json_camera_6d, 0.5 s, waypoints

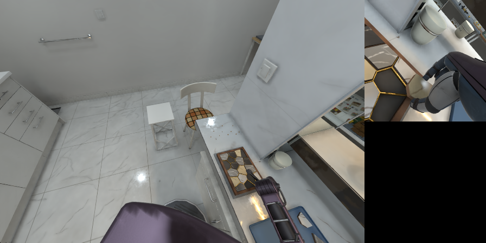R 410 327 632, 1 61 79, 93 -29 21, 23, tips 13 14 105, 13 62 106, 6 38 54, -8 36 48, -18 34 44. Base. Camera 767, 0 -62 -79
{"arm": {"position": [0.410, 0.327, 0.632], "rotation": [-0.362, -0.732, 0.577, 0.932, -0.293, 0.214], "gripper": 0.023, "thumb": [0.013, 0.014, 0.105], "index": [0.013, 0.062, 0.106], "middle": [0.006, 0.038, 0.054], "ring": [-0.008, 0.036, 0.048], "little": [-0.018, 0.034, 0.044]}, "base": [0.000, 0.000, 0.000]}

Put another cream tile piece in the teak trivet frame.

{"arm": {"position": [0.388, 0.305, 0.667], "rotation": [0.013, -0.783, 0.622, 1.000, -0.001, -0.022], "gripper": 0.008, "thumb": [0.013, 0.022, 0.104], "index": [0.013, 0.054, 0.104], "middle": [0.006, 0.038, 0.054], "ring": [-0.008, 0.036, 0.048], "little": [-0.018, 0.034, 0.044]}, "base": [0.000, 0.000, 0.000]}
